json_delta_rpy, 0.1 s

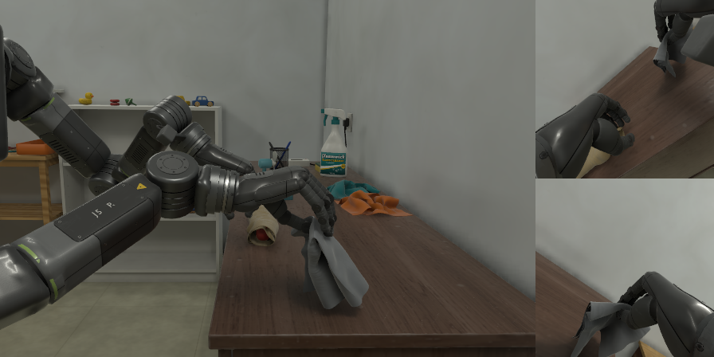R 621 -61 927, 71 4 -71, 70 3 71, 0, tips 15 35 125, 21 50 125, 5 49 125, -13 47 122, -28 49 109. L 495 143 892, 17 -1 -98, -98 7 -17, 20, tips 15 -29 124, 21 -64 125, 4 -64 125, -13 -65 122, -28 -66 110. Base. Camera 519 -664 1108, 4 98 -18, 100 -3 1

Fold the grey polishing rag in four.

{"right": {"position": {"x": -7.1, "y": -0.5, "z": -6.9}, "rotation": {"roll": -0.1, "pitch": -0.7, "yaw": -0.1}}}
